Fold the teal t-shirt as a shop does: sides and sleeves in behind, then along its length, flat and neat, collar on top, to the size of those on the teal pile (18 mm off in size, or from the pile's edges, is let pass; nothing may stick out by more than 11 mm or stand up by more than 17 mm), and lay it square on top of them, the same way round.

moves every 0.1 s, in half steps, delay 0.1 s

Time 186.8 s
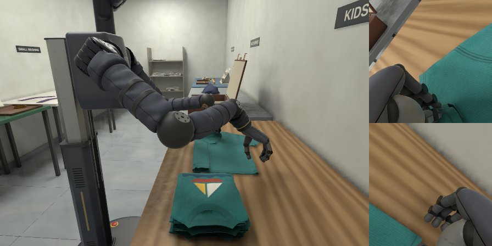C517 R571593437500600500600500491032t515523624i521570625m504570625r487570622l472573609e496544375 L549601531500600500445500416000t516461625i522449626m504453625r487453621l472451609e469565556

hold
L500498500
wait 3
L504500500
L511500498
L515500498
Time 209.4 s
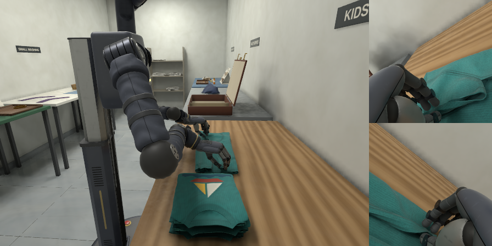C517 R539604441538592495592462488015t515534624i521564626m504562626r487563622l471565610e486559366 L529602524536592515415539464013t515467624i521441625m504438625r487439622l472435610e433573566

R493500500501500518500t500496500m500503500 L493500497497500514500t500504500i500495500
R491500501502498515500 L490500495496500512500m500500501
R488500500503500512500i500499500 L490498495494500513500m500501500r500499500l500499500
R488500500502500511500 L490498495494500513500t500499500
R489500502500500512500 L490500495496500512500e509500504
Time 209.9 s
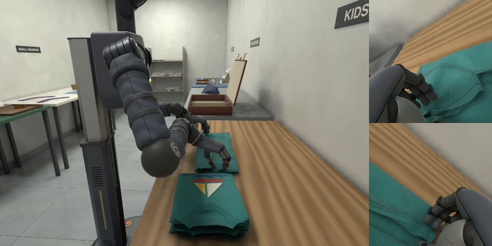C517 R535604441523597497596477488027t515526624i521567625m504567626r487567621l472570610e487558365 L526602523523597510411525463027t515474624i521433625m504433625r487432622l472430609e435574565

R491498501501500513500 L490500495495500510500e509500504
R489500502503500512500e510494497 L491500496496500512500
R490500499502500511500 L489500497496500512500
R491498501500500512500 L488500496494500513500
R489498502501500513500 L488498496494500513500
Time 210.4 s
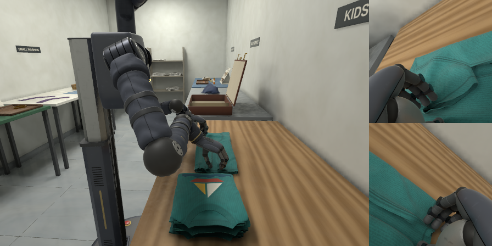C517 R533604441513599498598487488026t515526624i521567625m504567626r487567621l472570610e489557365 L523602522514599506409515462026t515474624i521433625m504433625r487432622l472430609e437574565

R489494502502498511500 L491492494496502509500
R490490499501494506500 L493486492497504507500
R489488497500494504500 L493484492499506505500
R489486497500494504500 L491482494499504505500
R490486499500494504500 L491482494499504505500
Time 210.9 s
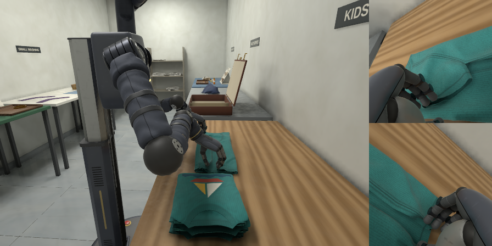C517 R529602441506600499599494491026t515526624i521567625m504567626r487567621l472570610e489555364 L521599520506600503407507464026t515474624i521433625m504433625r487432622l472430609e439575565

R491486501500492504500 L493482492497506507500
R493486500499488503500 L495480489498510504500
R496484498499482503500 L495476484499512503500
R496484498499480503500 L496474481499514503500
R499484498501480502500 L496474481499516503500
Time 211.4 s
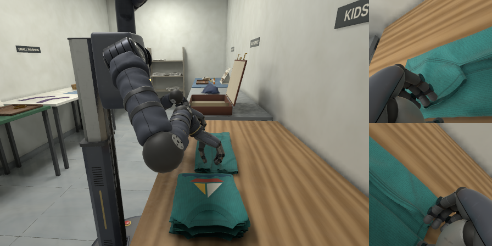C517 R527598441502600500600498504026t515526624i521567625m504567626r487567621l472570610e490551359 L519593516502600501404502473026t515474624i521433625m504433625r487432622l472430609e442575564

R497484499501478502500 L496474481499516503500
R496484498499478503500 L497474483499514503500
R497484499499478503500 L497474480499514503500
R499484498501480502500 L497474483499514503500
R499490498501488502500 L498484489498510501500
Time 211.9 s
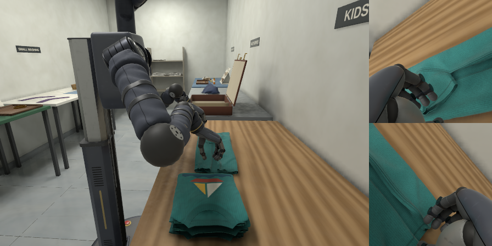C517 R527594441501600500597499522026t515526624i521567625m504567626r487567621l472570610e490545355 L518587512500600500401500485026t515474624i521433625m504433625r487432622l472430609e447576563

L500494496500504500500
L500500500
hold
Rt500496500i500504500m500504499r500505500l500504500 Lt500504500i500496500m500496500r500496500l500496500
R499500498500496500500 L505498497500504500500
R499500498500490500500m500503500 L511498491500510500500
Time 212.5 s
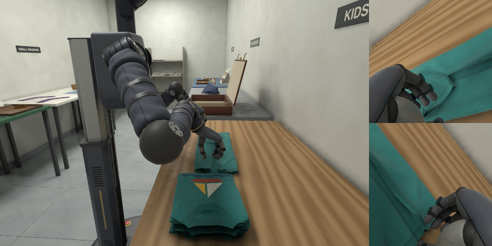C517 R526593441500600500597500526028t515525624i521568625m504568625r487569621l472571610e490543353 L518586511500600500401500488027t515474624i521432625m504432625r487431622l472429609e449576563

R499500498499486498500 L516496488500514500500
R500500500499484498500 L519496486500516500500e525494506
R497500499499482498500 L520496483500516500500e526494508
R497500499499480498500 L520496483500518500500
R496500500502480499500 L519496481500520500500
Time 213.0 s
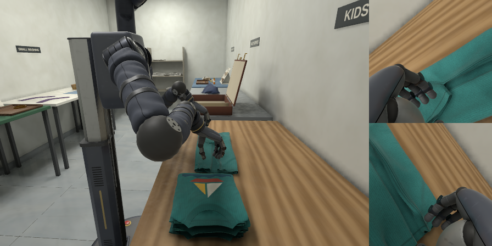C517 R526593440501600499592499539034t515522624i521571625m504571625r487572621l472574610e489538350 L523585507500600500400500502034t515477624i521429625m504429625r487428622l472426609e456575564

R497500499502478499500 L523496479500520500500
R496500498499476498500 L523496477498522501500
R496500498499476498500 L523496477498524501500
R496500500501474497500 L522496475499524498500
R495500499501474497500 L524498474499524498500
